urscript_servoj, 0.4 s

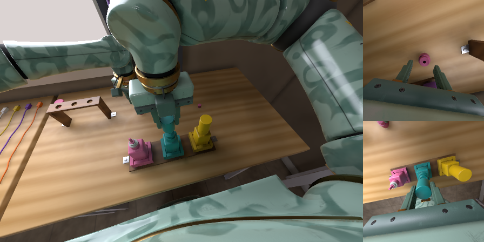R joints 110 18 -80 120 -114 118 64, 340 -28 188, -1 -1 -100, -1 -100 1, 34. L joints 108 16 -109 78 128 -90 52, 557 71 61, 1 0 -100, 55 83 0, 53. Torso joints 281. Base. Camera 159 -18 444, 55 -14 -82, -25 -97 0
servoj([1.9234, 0.3162, -1.4046, 2.0972, -1.9978, 2.0665, 1.1174]) # right
rq_move(175) # right
servoj([1.8857, 0.2709, -1.8961, 1.3534, 2.2343, -1.5703, 0.9162]) # left
rq_move(133) # left
set_torso([0.281])
set_base([0.000, 0.000, 0.0000])

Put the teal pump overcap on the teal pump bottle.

servoj([1.8652, 0.3195, -1.4511, 2.1262, -2.0528, 2.0197, 1.1546]) # right
rq_move(198) # right
set_base([0.000, 0.000, -0.0001])
